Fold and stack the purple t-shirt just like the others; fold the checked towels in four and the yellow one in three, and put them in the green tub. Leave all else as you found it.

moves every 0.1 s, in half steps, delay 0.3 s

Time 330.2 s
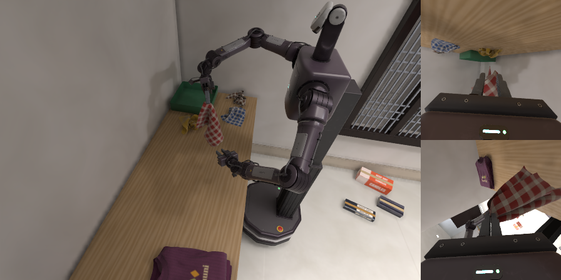C544 R506672500511550414518584551002e575614585 L524740475459534584410500456026e588663372

hold
hold
hold
hold
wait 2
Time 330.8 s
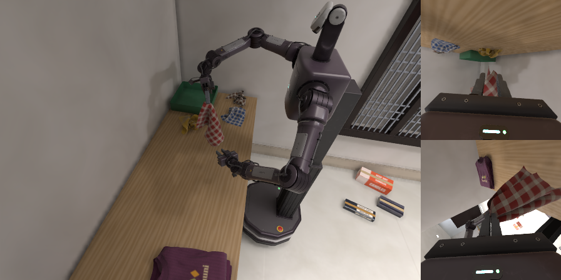C544 R506672500511550414518584551002e575614585 L524740475459534584410500456026e588663372

hold
L502502504503500501500
L502506505506500504500
L504510509511500506500
L502514514517500508496
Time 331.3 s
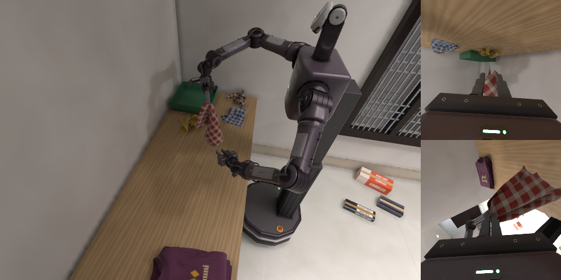C544 R506672500511550414518584551002e575614585 L524740475459534585410500456026e588664372

L502516519523500512500
L503512523523500512500
L502506525517500508500
L500502524
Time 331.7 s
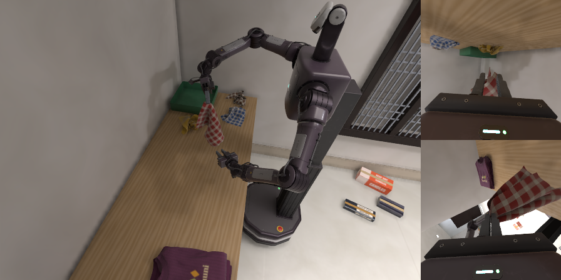C544 R506672500511550414518584551002e575614585 L523743477458523588410500456026e590671378

L496500526503498503500
L492498527
L489498529503500501500
L487498530
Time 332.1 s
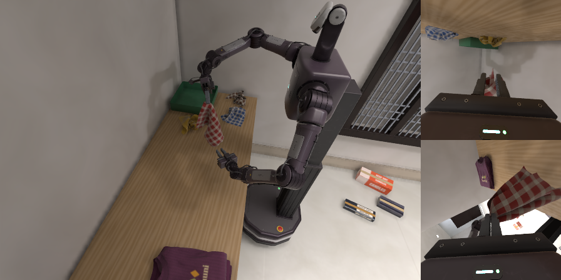C544 R506672500511550414518584551002e575614585 L523744483457511589410500456022e590677384

L485498531503500501500
L483498531e479510531
L483498531501500502500
L485498526501500502500
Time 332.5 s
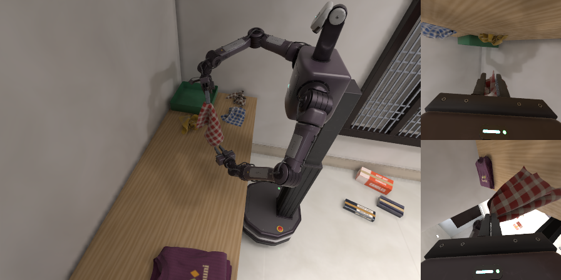C544 R506672500511550414518584551002e575614585 L520744489456509589410500456022e588680390

L490498517
R504498498 L496498511
L500498504
L501498502
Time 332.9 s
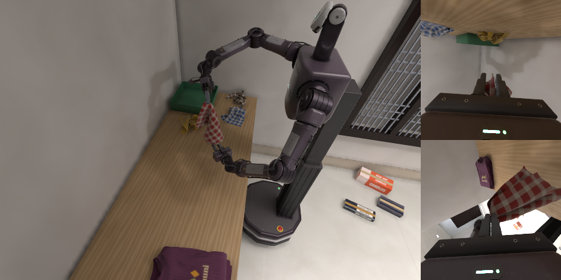C544 R506672500511550414518584551002e575613585 L516744495456507590410500456022e585681395

hold
hold
hold
hold
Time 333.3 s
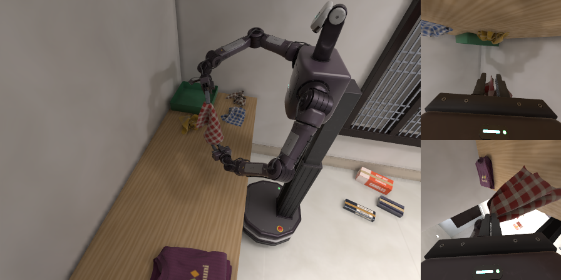C544 R506672499511550414518584551002e575613585 L516744496456508590410500456022e585681395

L501498502502500499494
L500498504502500499478
L499500507
L498500505
hold
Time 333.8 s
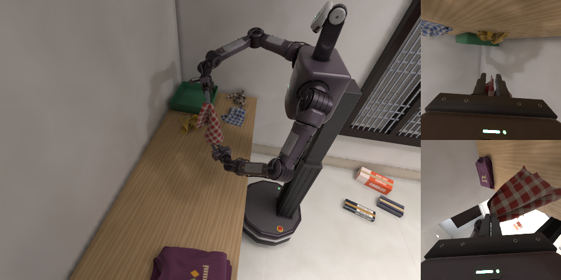C544 R506672499511550414518584551002e575614585 L515744497456507590410500456022e585682396

L503498501
hold
hold
hold
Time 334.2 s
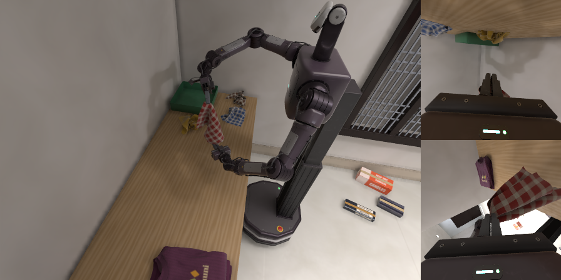C544 R506672500511550414518584551002e575613585 L515744498456507590410500456002e584682397

hold
hold
hold
hold
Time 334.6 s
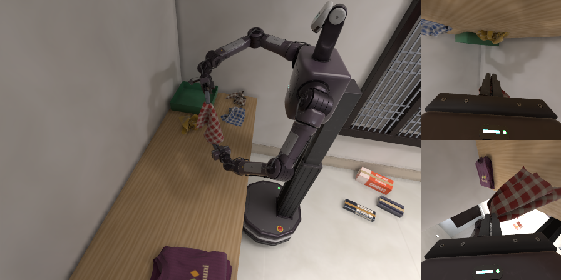C544 R506672500511550414518584551002e575613585 L515744498456507590410500456002e584682397

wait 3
R504502505500502500500 L499492494496500502500
R506504513499504498500 L494486487493498503500
R508510523496506495500 L488478477485498506500
R512516532494510492500 L484468468480498509500
R513522540493512490500 L477460458474498511500
R517526543493514488500 L475454454471496513500
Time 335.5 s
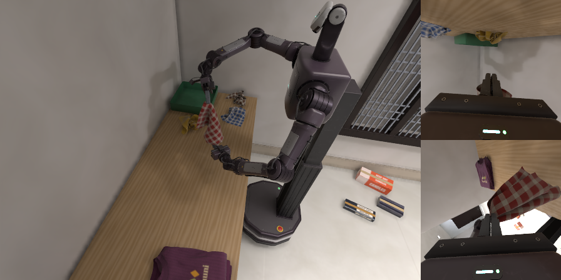C544 R506673502510549413521584550002e577615587 L513742495455511589411495455002e583679392

R517526543493514488500 L476452456471496513500
R516526541491514489500 L476450460471496513500
R519526538491514489500 L478452466471496513500
R518528536492516486500 L478452470471496513500
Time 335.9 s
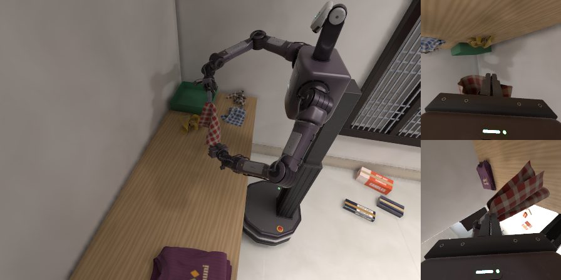C544 R509679511504543410533584542002e583621594 L507732485451526583413478456002e581668380

R514526533492516486500 L481452476469496514500
R517528530492516486510 L483452481469496514500
R517528530491520484508 L485450485470496511500
R517528530488522483516 L486450489472496510500
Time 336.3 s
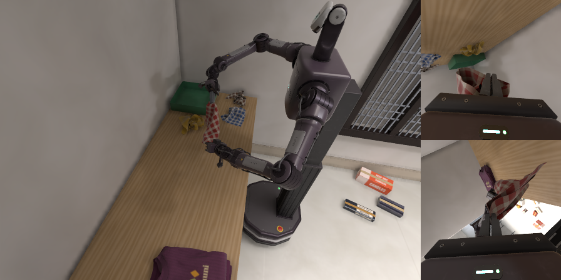C544 R512685519498537407546583532002e590627600 L502722478445539574418460460002e580658373

R519526529488524481500 L487450490473496512500
R520526526487524480520 L487450490471496513500e481476497
R520528522488524481500 L488450492471496513500
R520528515488524481513 L488452492473496512500
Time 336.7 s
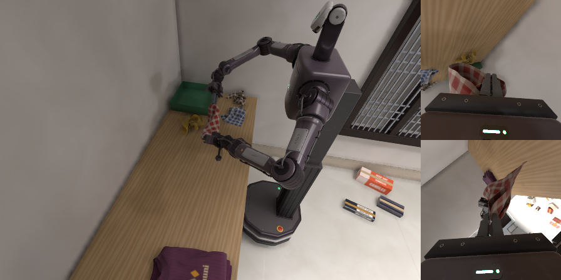C544 R516692526487531406561578516012e599634604 L499711475439549562423444469002e578651370

R519530509488524481500 L490454493474496511500
R519530503488524481500e526522504 L493456494475496509500
R520530496487524480500 L495456498477498508500
R521532493487524480500 L495454502482498508500
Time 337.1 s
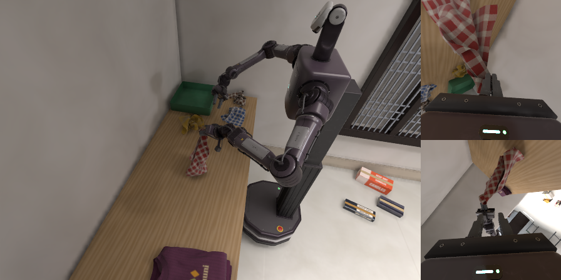C544 R519698530473524407573568497033e609640607 L496701474433556549429432480002e574647370

R520534491488524481500 L496456506484498507500
R522534490488522481497 L497458508485498506500
R522534490488522481500 L499460507485498506500
R523534488488524481496 L499462507484498507500
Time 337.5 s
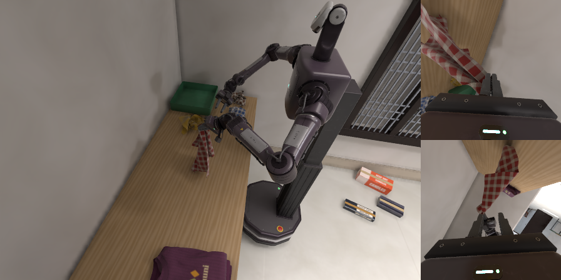C544 R523706529460520411580555476033e616645608 L494691474429558539434426490002e570646372

R521534489488524481500 L499462507484498507500
R519532488488524481500 L501464506485498505500
R516530486488524481500 L502464505486498504500
R515530485488524481500 L504464505489498505500
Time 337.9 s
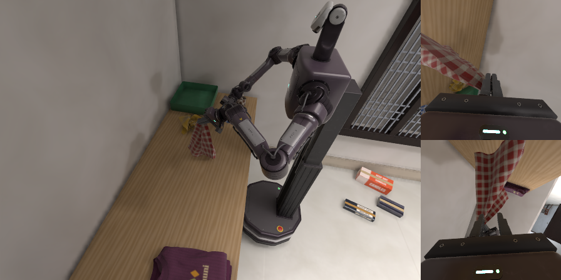C544 R528714526447519417581539457029e621650607 L493683476425559531438422498002e564647377

R513530479489524481500 L504466505489498505500
R511530475489524481497 L504468505489498505500
R508528473488524481500 L503470503489498505500e469498544
R507526471488524481500 L502472504491498504500e469492544
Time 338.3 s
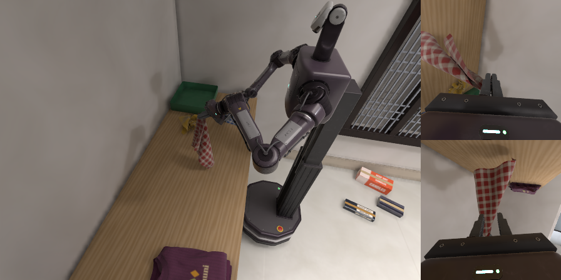C544 R531721523436520426576523439029e625655605 L494675477422558524441419505002e558649384

R507524471488520483500 L502476505492498501500e466478537
R505520476491516484500 L503478503493498503500e468460523
R504512483493512490500 L504482500495500502500e478454514
R503506488498508495500 L504490500496500500500e482462510
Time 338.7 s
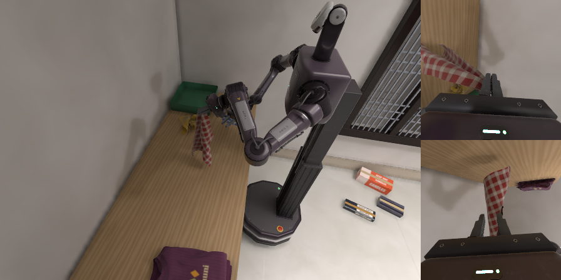C544 R532727517427523436567506426026e626662601 L494669479421558519443418510002e551647393

R503502492499504498500 Le491478504
hold
hold
hold
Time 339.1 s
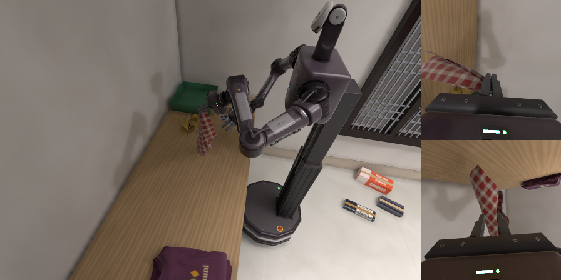C544 R532729514424526441562500421026e626664599 L494667479420558517444418512002e547639395

hold
L504498498
R501498497 L505498498
hold
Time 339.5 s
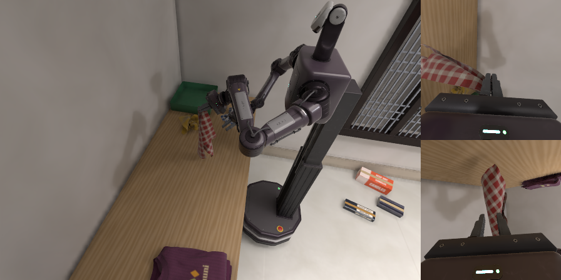C544 R532729514424526440562500421026e626664599 L494667479420558517444418512002e547639395

hold
hold
hold
hold
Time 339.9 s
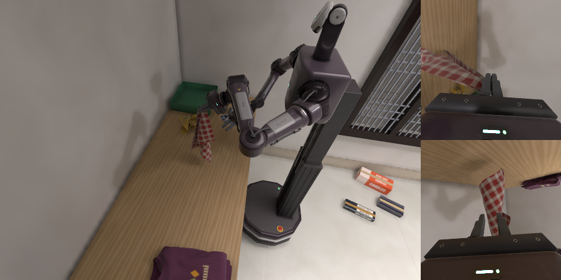C544 R532729514424526440562500421026e626664599 L494667479420558517444418512002e547639394

hold
hold
hold
hold
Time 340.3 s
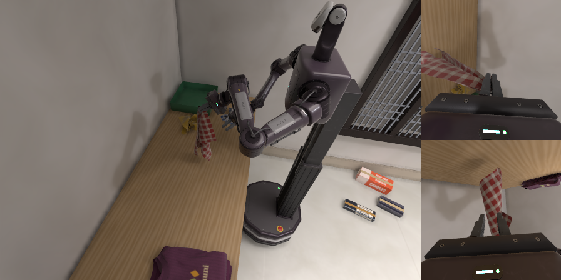C544 R532729514424526440562500421026e626664599 L494667479420558517444418512002e547639394

hold
hold
hold
hold
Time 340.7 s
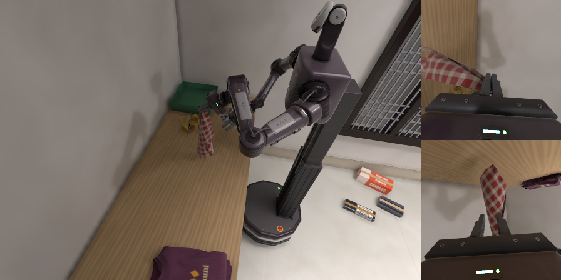C544 R532729514424526440562500421026e626664599 L494667479420558517444418512002e547639394

hold
hold
hold
hold
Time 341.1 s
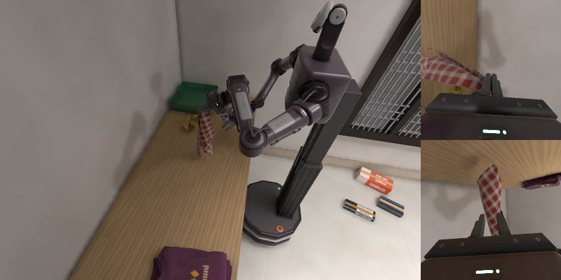C544 R532729514424526440562500421026e626664599 L494667479420558517444418512002e548639394

hold
hold
hold
hold
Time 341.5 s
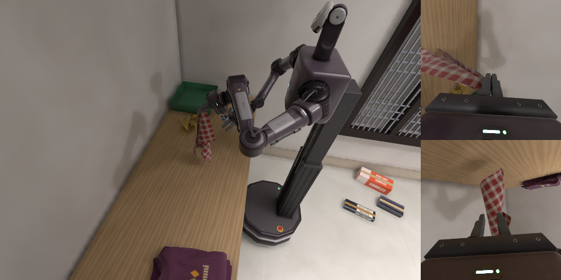C544 R532729514424526440562500421026e626664599 L494667479420558517444418512002e548639394

hold
hold
hold
hold
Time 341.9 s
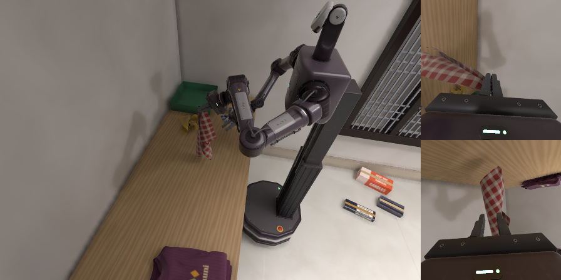C544 R532729514424526440562500421026e626664599 L494667479420558517444418512002e548639394

hold
hold
hold
hold
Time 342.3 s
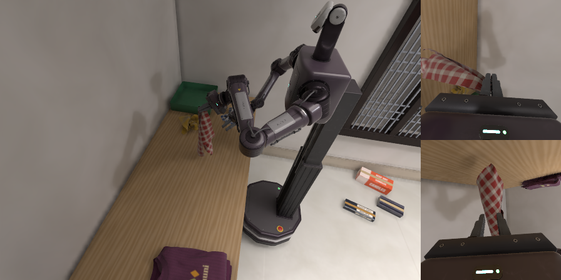C544 R532729514424526440562500421026e626664599 L494667479420558517444418512002e548639394

hold
hold
hold
hold
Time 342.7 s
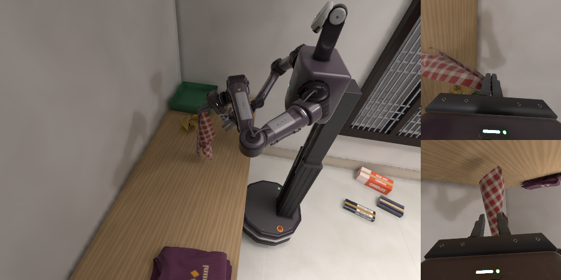C544 R532729514424526440562500421026e626664599 L494667479420558517444418512002e548639394

hold
hold
hold
hold
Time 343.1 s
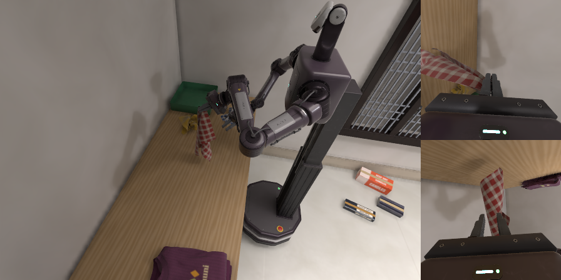C544 R532729514424526440562500421026e626664599 L494667479420558517444418512002e548639394

hold
hold
hold
hold
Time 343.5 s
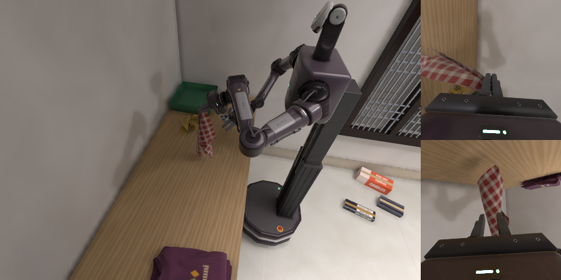C544 R532729514424526440562500421026e626664599 L494667479420558517444418512002e548639394

hold
hold
hold
hold
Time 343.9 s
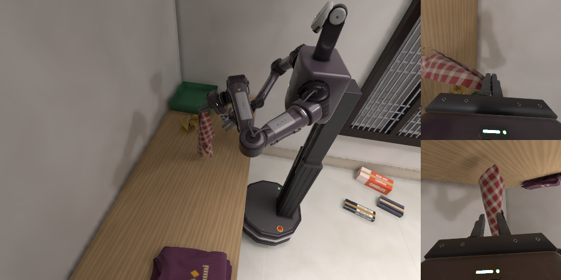C544 R532729514424526440562500421026e626664599 L494667479420558517444418512002e548639394

hold
hold
hold
hold
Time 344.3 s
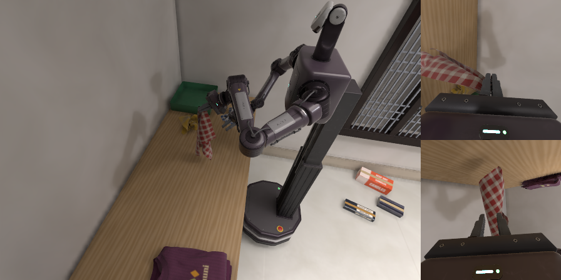C544 R532729514424526440562500421026e626664599 L494667479420558517444418512002e548639394

hold
hold
hold
hold
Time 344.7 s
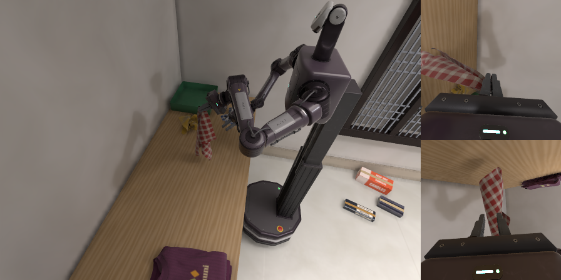C544 R532729514424526440562500421026e626664599 L494667479420558517444418512002e548639394

hold
hold
hold
hold
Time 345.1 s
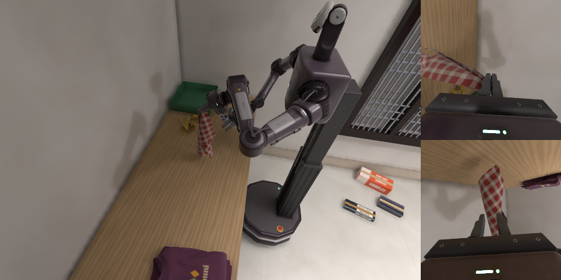C544 R532729514424526440562500421026e626664599 L494667479420558517444418512002e548639394

hold
hold
hold
hold
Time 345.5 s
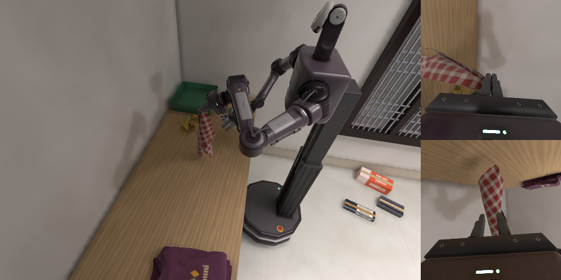C544 R532729514424526440562500421026e626664599 L494667479420558517444418512002e548639394

hold
hold
hold
hold
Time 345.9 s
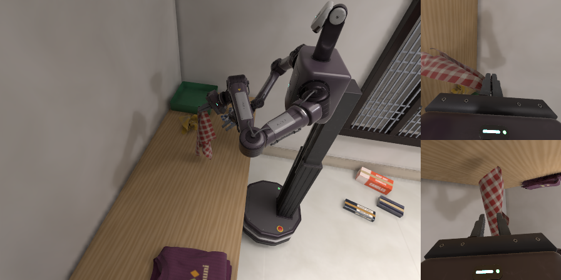C544 R532729514424526440562500421026e626664599 L494667479420558517444418512002e548639394

hold
hold
hold
hold
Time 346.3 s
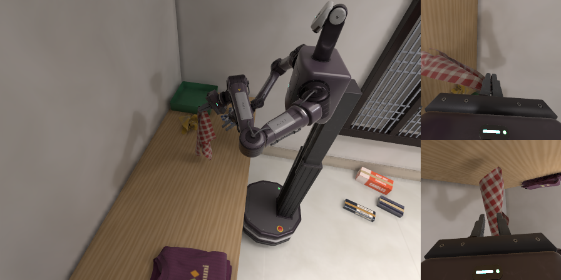C544 R532729514424526440562500421026e626664599 L494667479420558517444418512002e548639394

hold
hold
hold
hold
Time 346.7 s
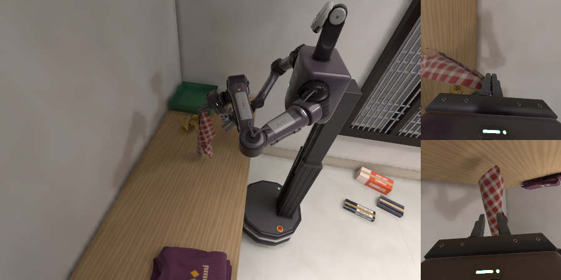C544 R532729514424526440562500421026e626664599 L494667479420558517444418512002e548639394

hold
hold
hold
hold
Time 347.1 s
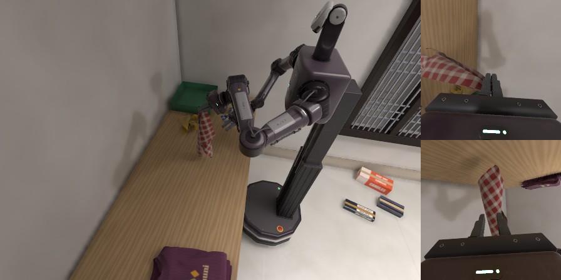C544 R532729514424526440562500421026e626664599 L494667479420558517444418512002e548639394

hold
hold
hold
hold
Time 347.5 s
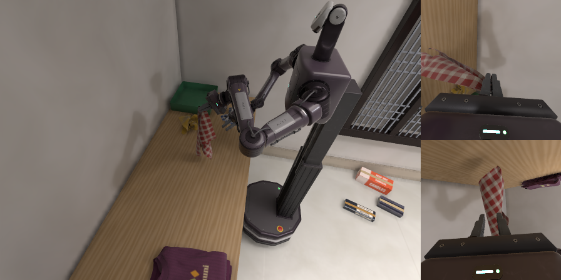C544 R532729514424526440562500421026e626664599 L494667479420558517444418512002e548639394

hold
R501494493
R501486482500502500500
R501476467498506501500
R502470455499508503500
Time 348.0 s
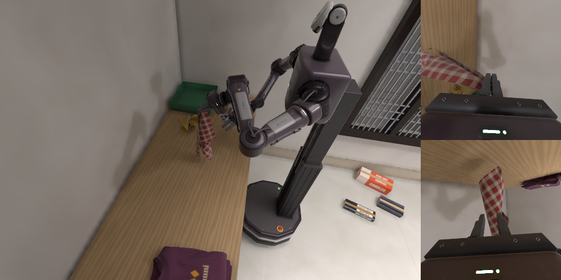C544 R532729514424526440562500421026e626664599 L494667479420558517444418512002e548639394

R500462445498508505500e488520481
R499460442498510505500
R497464443497512503500
R496470447497512503500
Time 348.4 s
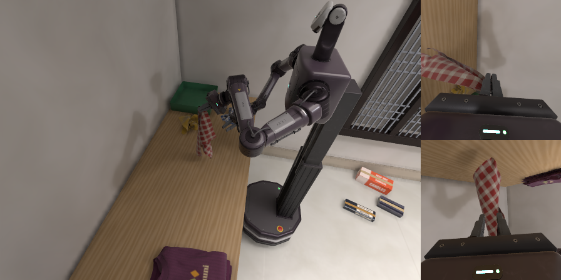C544 R532723505420523444557500418026e625668596 L494667479420558517444418512002e548639394

R495474454497512503500
R493478459497510503500
R495486463498510505500
R493492468498510505500
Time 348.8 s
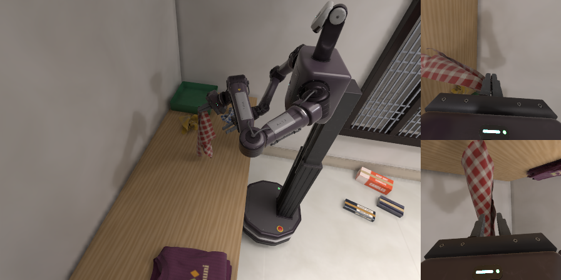C544 R530716493415520451550500413026e623675589 L494667479420558517444418512002e548639394

R484498474499506503500
R474504481
R468506486e470506481
R467506488
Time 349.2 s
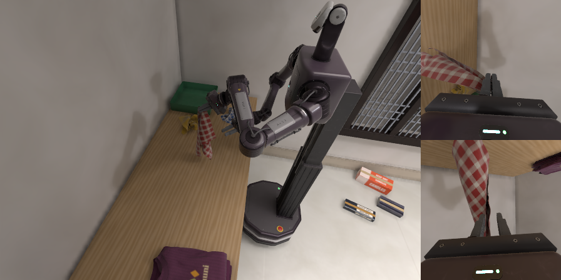C544 R528714486412517457544500410026e622681581 L494667479420558517444418512002e548639394

R470504487
R475504487
R477502486
R479502487 L504496500
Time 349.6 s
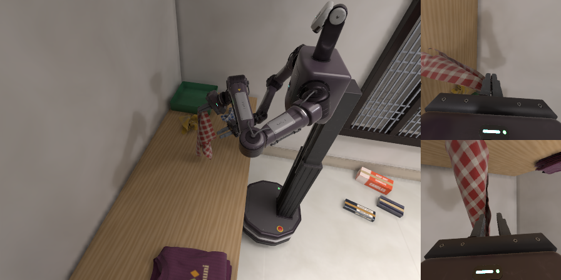C544 R520716483412517457544500410026e616683576 L494667479420558517443418512002e548639394

R481504491
R483502492
R489500496
R497500497
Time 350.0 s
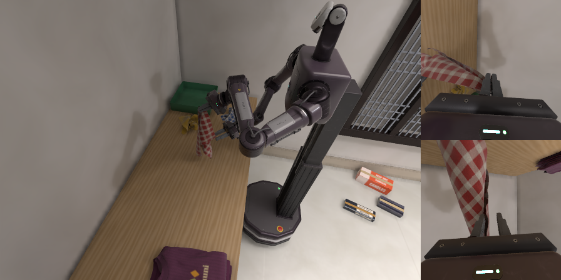C544 R514717480412517457544500410026e613684572 L494667479420558517444418512002e547639394

hold
hold
hold
hold
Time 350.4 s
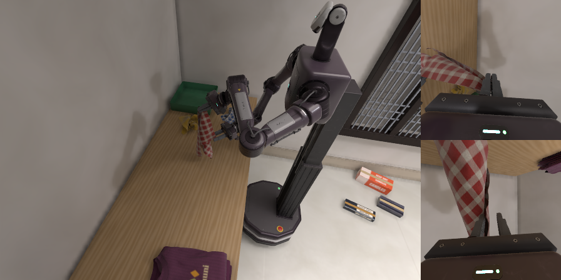C544 R513717479412517457544500410026e612684571 L494667479420558517444418512002e547639394

hold
R503498503
hold
hold
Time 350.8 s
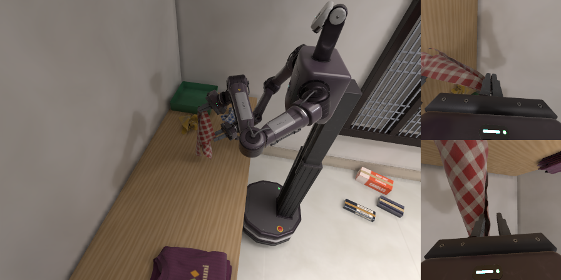C544 R513717479412517457544500410026e612684571 L494667479420558517444418512002e547639394

hold
hold
hold
hold
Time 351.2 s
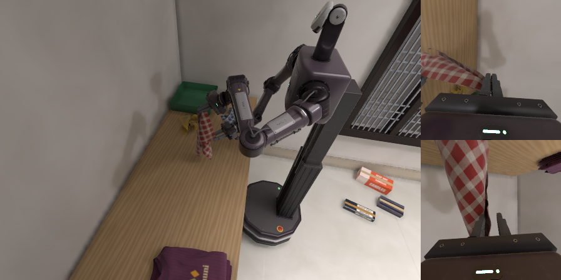C544 R513717479412517457544500410026e612684571 L494667479420558517444418512002e548639394

hold
hold
hold
hold
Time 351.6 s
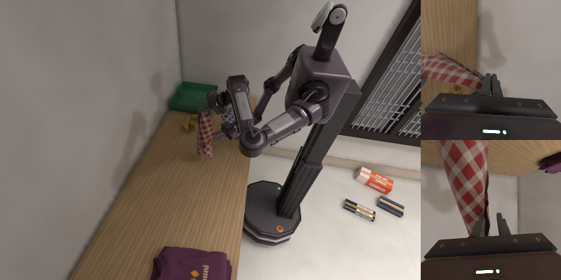C544 R513717479412517457544500410026e612684571 L494667479420558517444418512002e547639394

hold
R503500501500500500474
hold
hold
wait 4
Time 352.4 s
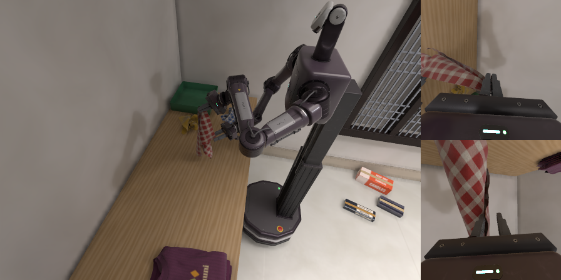C544 R513717479412517457544500410017e612684571 L494667479420558517444418512002e547639394

hold
hold
hold
hold
